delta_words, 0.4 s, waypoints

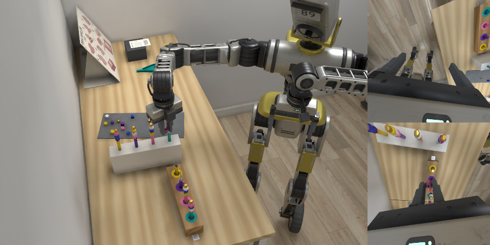R -78 833 835, 0 100 1, 83 0 55, 18. L 317 773 764, 0 100 0, -96 0 28, 110. Base. Camera 1113, -1 69 72, 100 2 0

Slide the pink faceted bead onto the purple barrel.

R right 44 down 63 near 69 ccw 6 close 4 L right 0 B500500500
